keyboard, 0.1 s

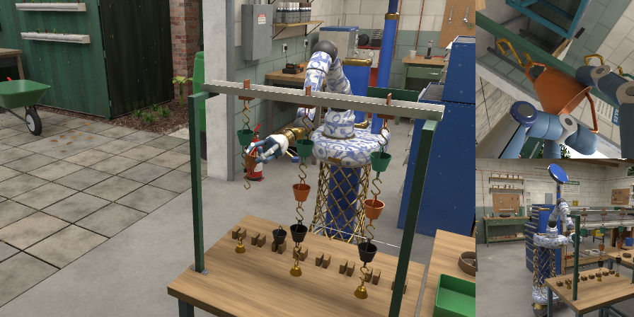R 60 515 1288, -74 32 -59, -29 -95 -14, 49, tips 0 28 102, 31 14 149, -32 13 149. Base. Camera 910, 0 37 93, 100 0 0

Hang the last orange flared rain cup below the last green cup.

> a4 r4 s2 e1 x15
